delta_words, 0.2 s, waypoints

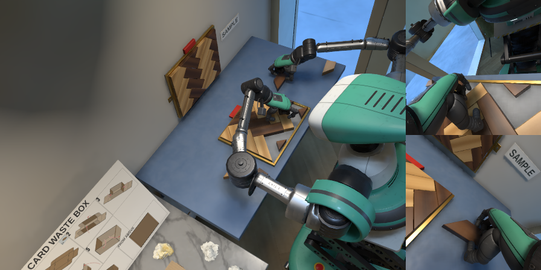R 182 1179 1119, 0 100 0, -83 0 56, 22, tips 17 21 107, 17 72 107, 6 43 70, -10 40 62, -21 40 56. L 148 1148 864, 1 100 -3, -100 1 -6, 29, tips 16 -16 107, 16 -78 107, 6 -44 68, -10 -41 59, -22 -41 54. Base. Camera 1990, -12 81 58, 99 14 0

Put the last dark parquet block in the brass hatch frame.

R up 18 tipaway 0 close 15t501517495i502483494m500500497r500500497l501500499 L left 25 up 5 near 52 cw 10 open 1t499501500i500500500m500500506r500500504l500500501 B500500500
